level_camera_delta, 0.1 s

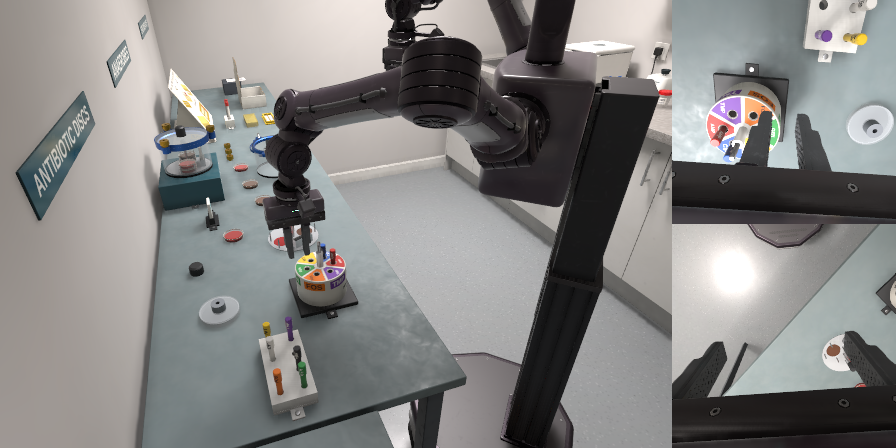R 152 301 1101, 0 100 0, -47 0 -88, 110. L -98 500 712, 0 100 1, -96 0 -29, 21. Base. Camera 695, -2 53 85, 100 4 0

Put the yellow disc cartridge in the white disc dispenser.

R500500500 L472521459499500500500
